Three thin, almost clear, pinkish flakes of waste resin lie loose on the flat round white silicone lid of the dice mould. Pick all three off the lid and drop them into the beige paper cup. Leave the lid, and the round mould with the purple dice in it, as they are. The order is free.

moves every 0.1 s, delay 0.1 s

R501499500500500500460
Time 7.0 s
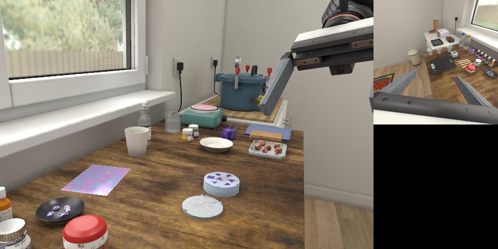C515 R541516341453555431428521566128

R500501502501499500460
R497505507503498500460
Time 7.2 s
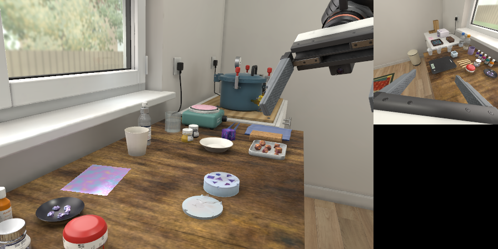C515 R540516342453555431428521566128

R492511515507496500500
R487518524511493500463
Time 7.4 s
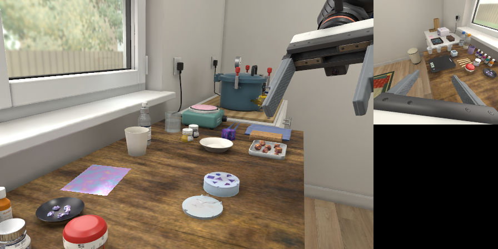C515 R539518344455557432427519565092

R484523531514491499500
R482526535515490499500
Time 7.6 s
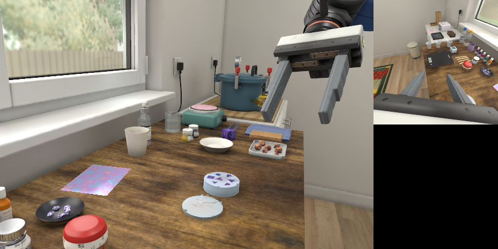C515 R536523350459564435423514562070

R481527536515489499500
R481527536516488498500
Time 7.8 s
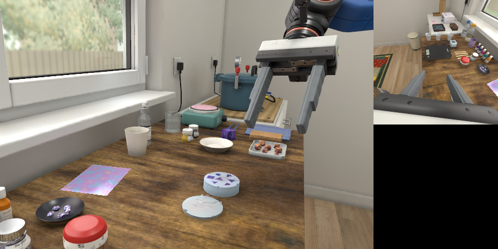C515 R532529358465571439418508557070

R481527536515488497500
R481527537515488497500
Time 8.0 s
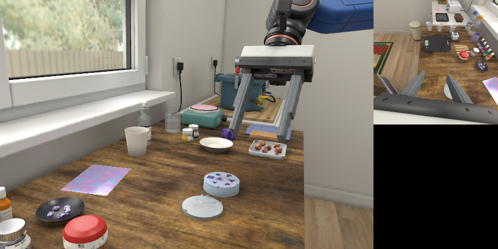C515 R528535366471578444413503550070

R482529536514487497500
R483532533514486497500
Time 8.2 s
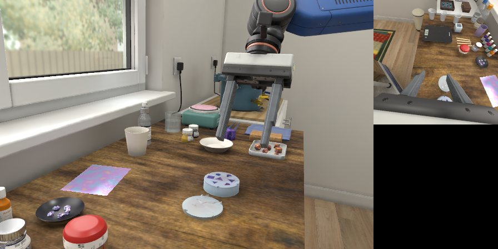C515 R523541374478584450409501541070

R486536527512487497500
R491539519511489497500
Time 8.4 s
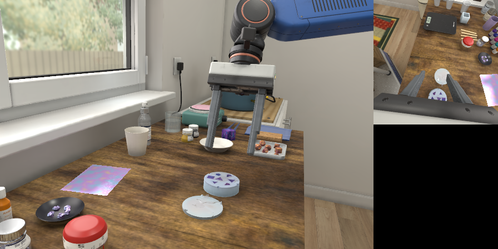C515 R520549381486589457405500531070

R496533511508493498500
R499523504
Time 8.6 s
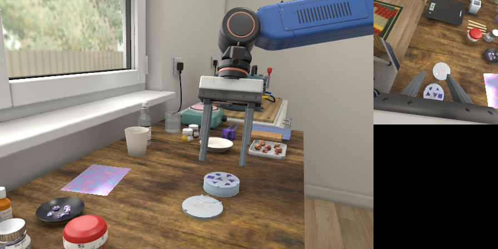C515 R518557385491592462403500524070

R501512500
R501506499
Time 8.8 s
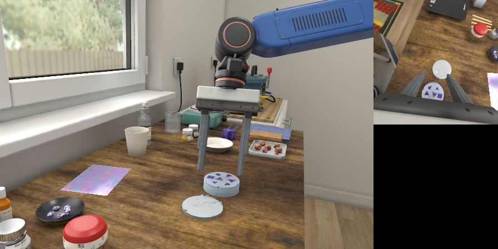C515 R518562386492593463403500523070

R501502499
R501501500
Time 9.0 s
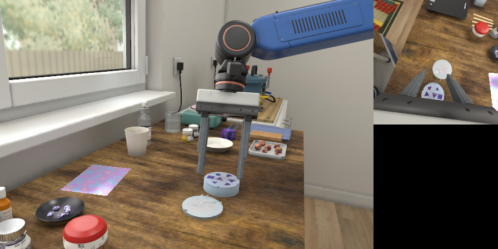C515 R518563385491593463403500523070

hold
hold
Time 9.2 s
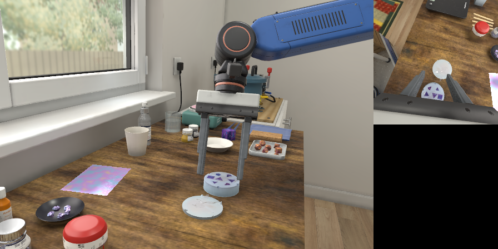C515 R518563386491593463403500523070

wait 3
R502498499
hold
hold
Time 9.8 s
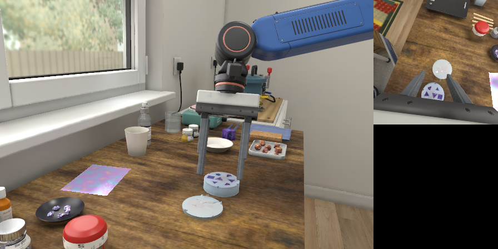C515 R518563386491593463403500523070

hold
R499502497
R496507493
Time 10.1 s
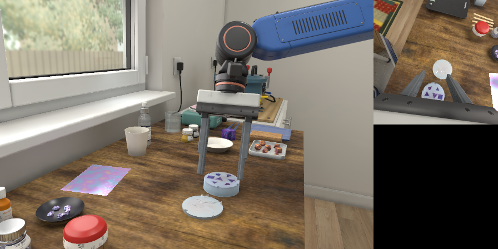C515 R518563385491593463403500523070

R492514488500501500500
R491519485500502500500
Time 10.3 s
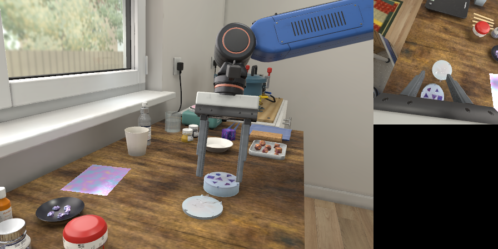C515 R517565384491593463403500523070

R494519489
R498516496
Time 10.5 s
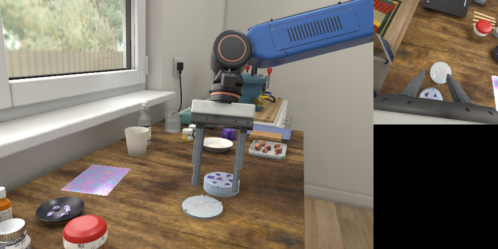C515 R514569381491593464403500525070

R500511499
R501507500
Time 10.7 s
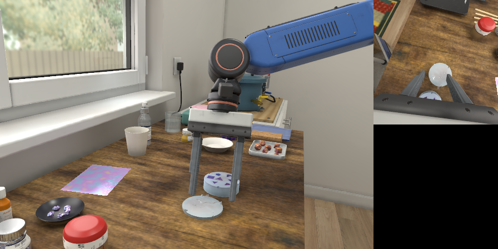C515 R514573380491593464403500525070

R502503500
hold
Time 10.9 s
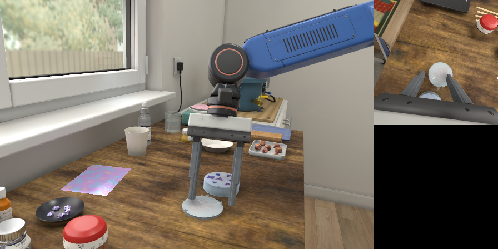C515 R514575380491593464403500525070

hold
hold
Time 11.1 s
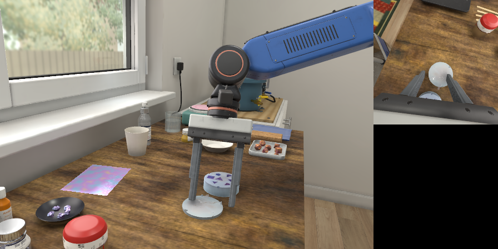C515 R514575380491593464403500525070

R500498499
R500498499500500500497
R500499499500500500496
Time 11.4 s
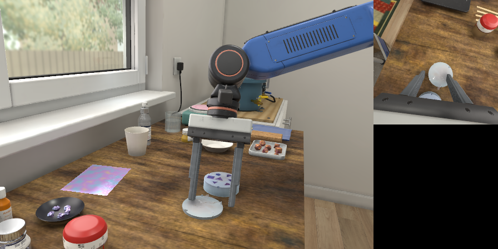C515 R514575380491593464403500525070

hold
hold
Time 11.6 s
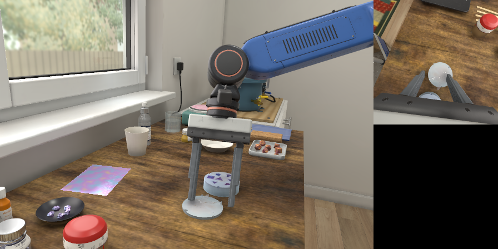C515 R513575380491593464403500525070

R501498500500500500497
hold
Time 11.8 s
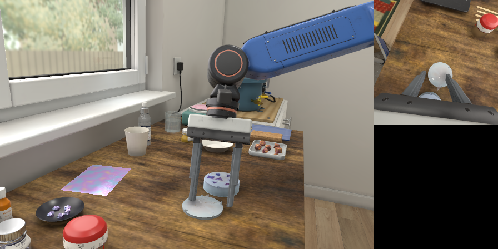C515 R513575380491593464403500525064

R501499500500500500497
hold
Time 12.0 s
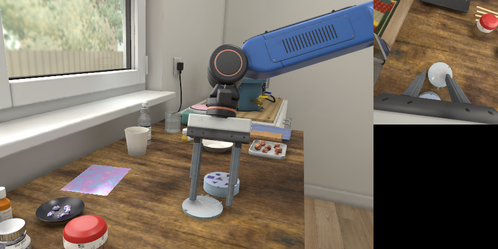C515 R513575380491593464403501525061

R501499500500500500497
hold
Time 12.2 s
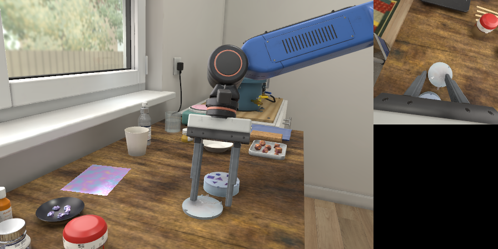C515 R513575380491593463403501525058

R501499499500500501497
hold
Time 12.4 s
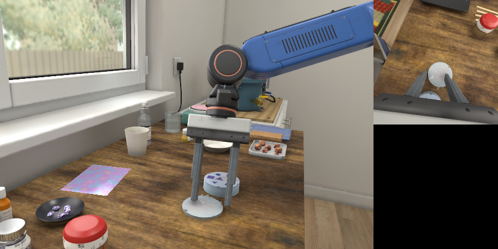C515 R513575380491593463403501525055

R502498499500500500497
R501498500
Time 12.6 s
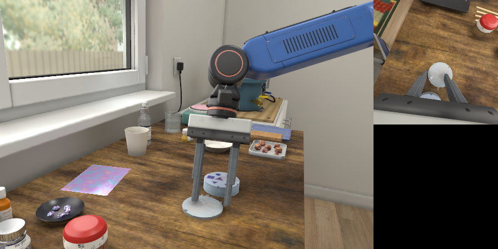C515 R513575380491593463403500525052

R501499500500500500497
hold
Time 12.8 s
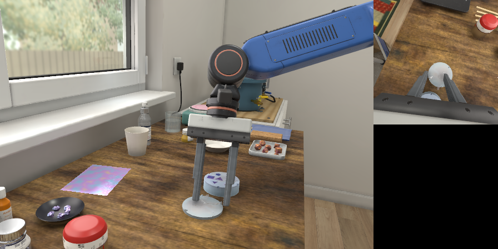C515 R513575380491593463403500525051

hold
hold
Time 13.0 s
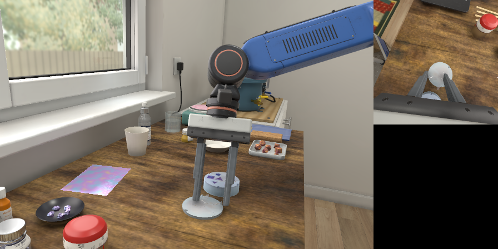C515 R514575380491593463403500525050

R501497499
R501493499500500500496
R501488500500500500509
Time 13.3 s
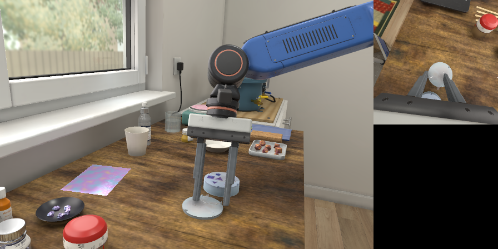C515 R513575380491593463403500525050

R500484502
R495475508501501501500
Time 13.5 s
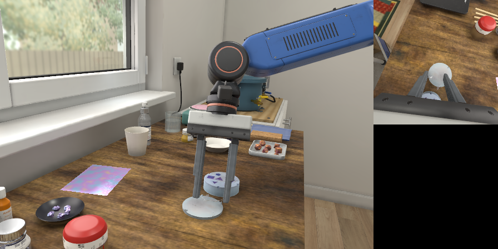C515 R513572380491593463403500525050

R488467517501503501500
R480470528501504501500
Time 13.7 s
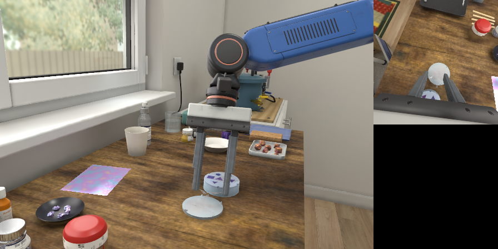C515 R512568382490593464403500526050

R472479537500505502500
R468485542500505503500
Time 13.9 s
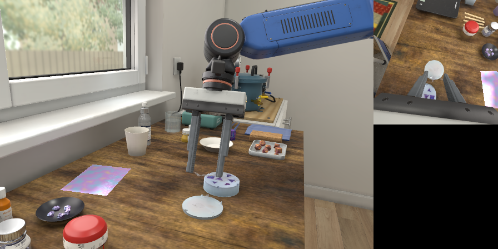C515 R508561388489593465404499529051

R468488544501505503500
R468490544501506502500
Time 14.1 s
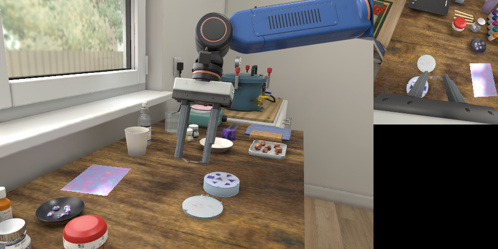C515 R501558397486593465405498532051

R468490543501506502500
R468490543501505503500
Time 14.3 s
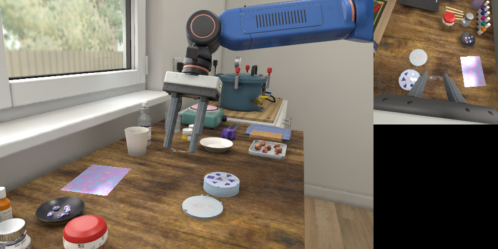C515 R494556407483593466407496536051

R468490543501505503500
R468490544501506503500
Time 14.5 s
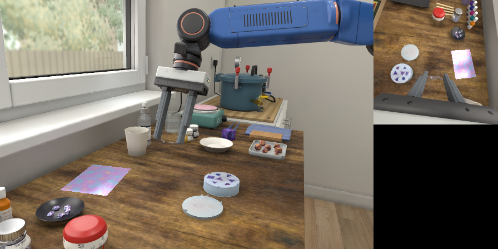C515 R487554416481592467408495539051

R468491543501506503500
R468492543501505503500
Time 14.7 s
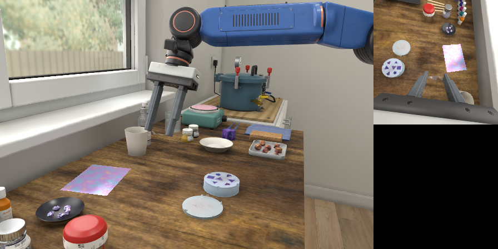C515 R480552426478592468410493543051

R468495543501505503500
R471501540
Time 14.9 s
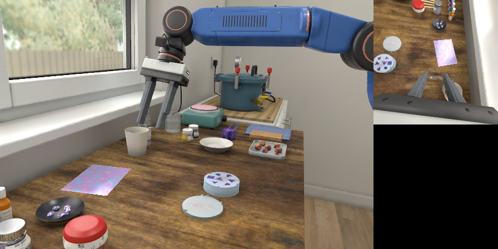C515 R473550436475592470412491547051

R475507534500501501500
R484511521
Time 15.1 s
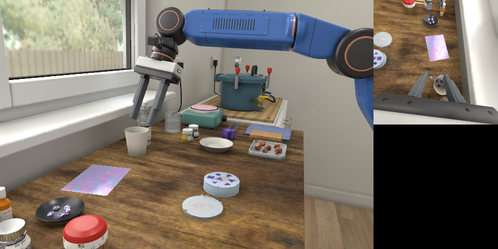C515 R466550445473592471413490549051

R494512509
R500506502
